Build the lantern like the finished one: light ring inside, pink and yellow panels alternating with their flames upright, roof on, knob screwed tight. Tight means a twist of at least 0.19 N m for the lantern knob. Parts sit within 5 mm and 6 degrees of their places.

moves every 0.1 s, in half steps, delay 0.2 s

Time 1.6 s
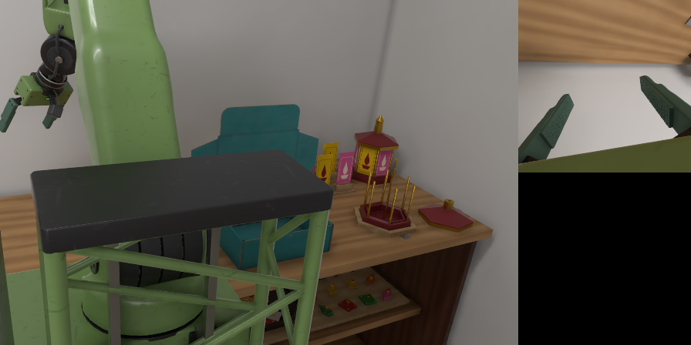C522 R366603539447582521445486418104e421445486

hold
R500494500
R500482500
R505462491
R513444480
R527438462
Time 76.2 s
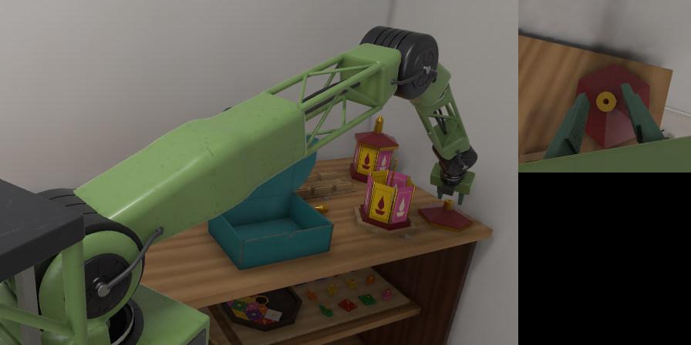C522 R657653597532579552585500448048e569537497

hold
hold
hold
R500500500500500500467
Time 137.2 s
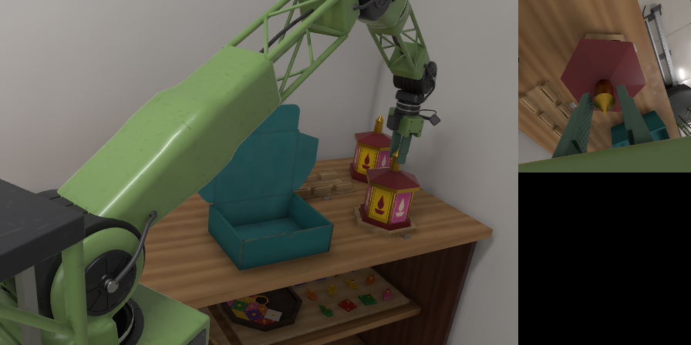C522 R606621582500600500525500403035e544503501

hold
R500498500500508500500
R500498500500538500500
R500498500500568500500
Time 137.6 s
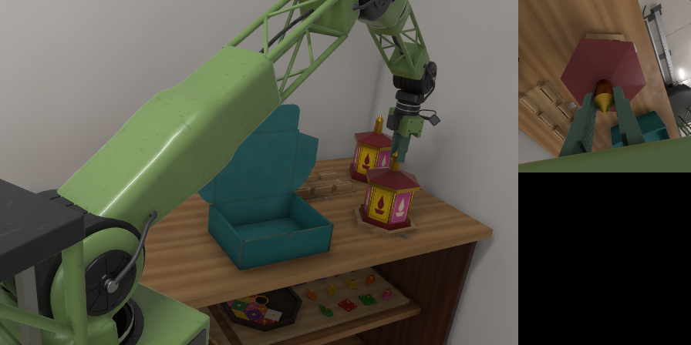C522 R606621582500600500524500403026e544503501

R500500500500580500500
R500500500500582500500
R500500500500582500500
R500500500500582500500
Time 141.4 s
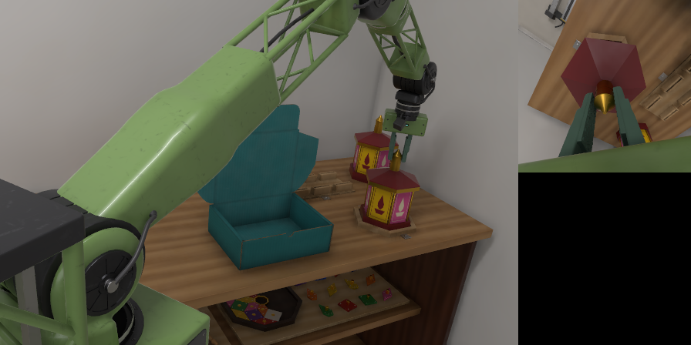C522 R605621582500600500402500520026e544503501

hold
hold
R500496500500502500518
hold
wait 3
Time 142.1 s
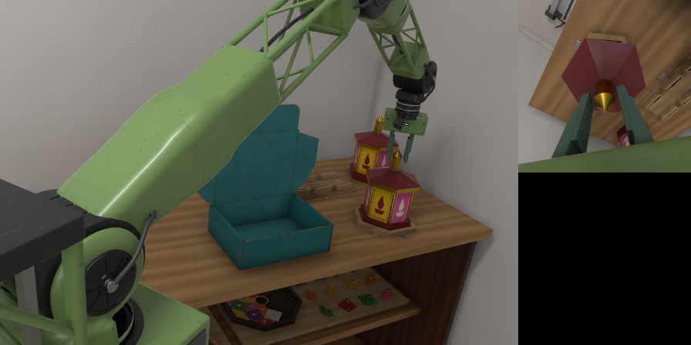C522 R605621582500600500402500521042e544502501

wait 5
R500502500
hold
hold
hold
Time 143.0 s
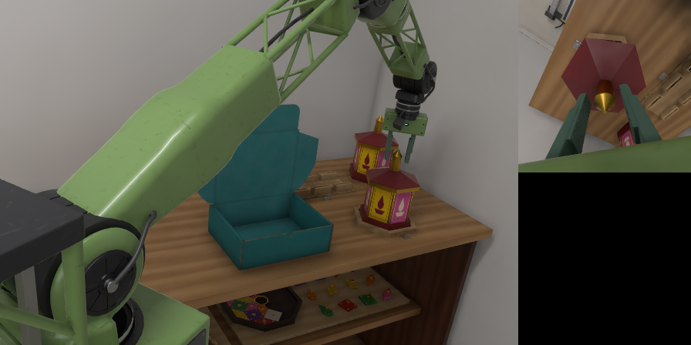C522 R605621582500600500402500521044e544503501

R500500500500500500460
R500500500500500500460
R500500500500500500460
R500500500500500500463
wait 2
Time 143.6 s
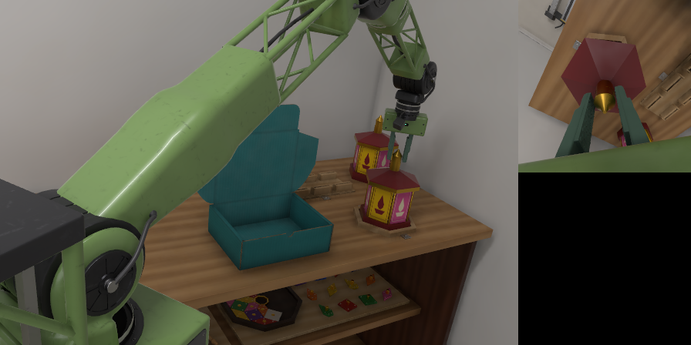C522 R605621582500600500402500521027e544503501

R500500500500504500500
R500500500500512500500
R500500500500518500500
R500500500500520500500
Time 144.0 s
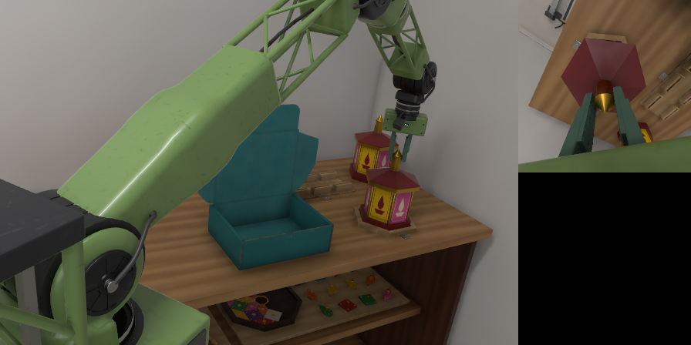C522 R605621582500600500402500521026e544503501

R500500500500516500500
R500500500500510500500
hold
hold
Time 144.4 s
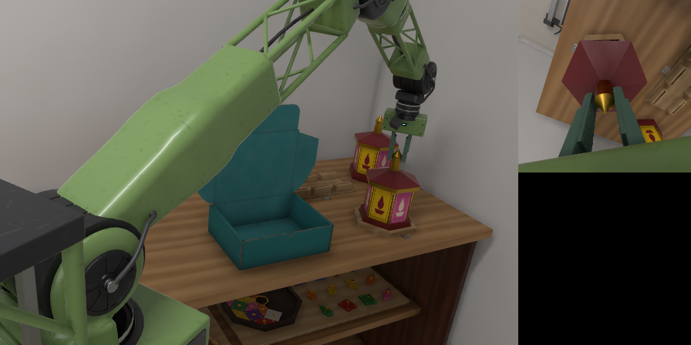C522 R605621582500600500405500533026e544503501

R500500500500502500518
hold
hold
hold
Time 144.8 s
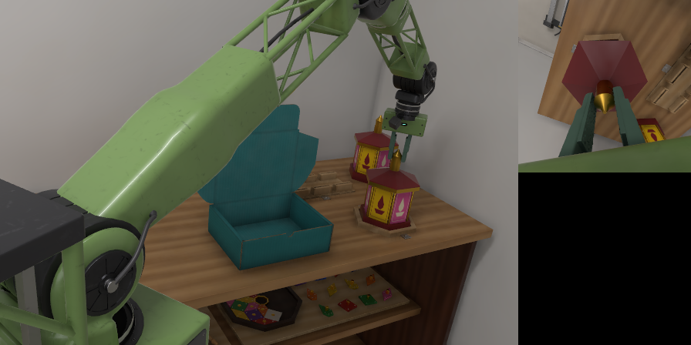C522 R605621582500600500406500534026e544503501

hold
hold
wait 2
R500488500
R500474500
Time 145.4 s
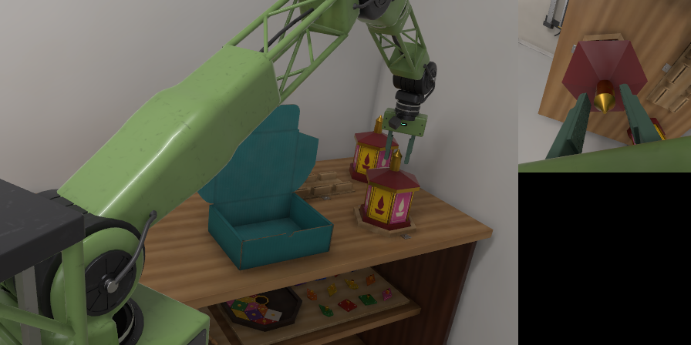C522 R605621582500600500406500535044e544503501

R499450497
R493434492500500500526
R478426473
R464428456
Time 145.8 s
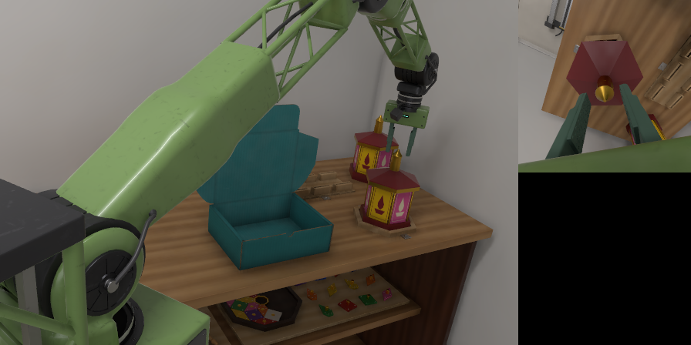C522 R605613581500600500406500535044e543500499

R461438450
R464450452
R473466465
R483478477
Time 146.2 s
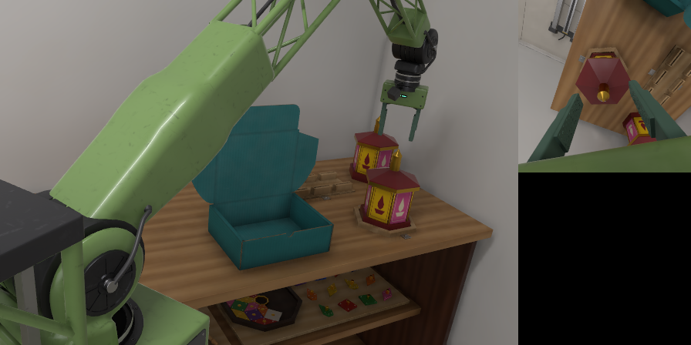C522 R598599572500600501406500535070e537484492

R491490491
hold
R500500500
hold
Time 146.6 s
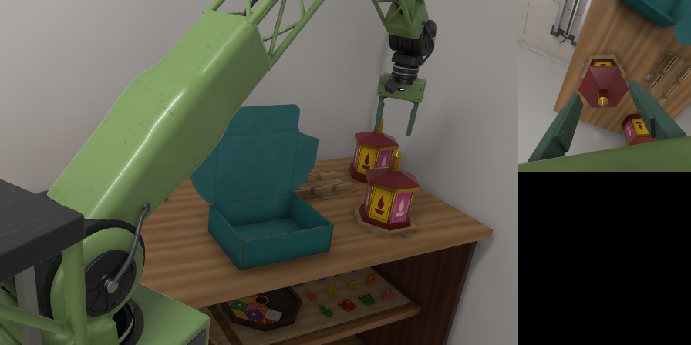C522 R595595568500600501406500535070e533476487

hold
hold
hold
hold
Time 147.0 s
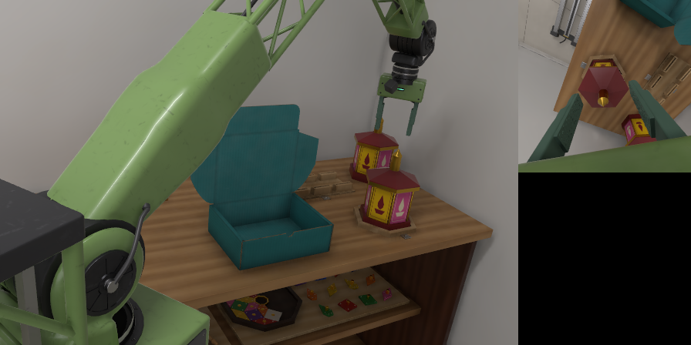C522 R595595568500600500406500535070e533476487

hold
hold
hold
hold
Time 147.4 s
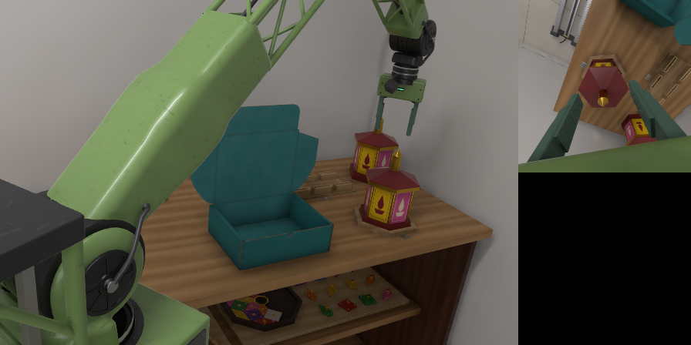C522 R595595568500600500406500535070e533477487

done
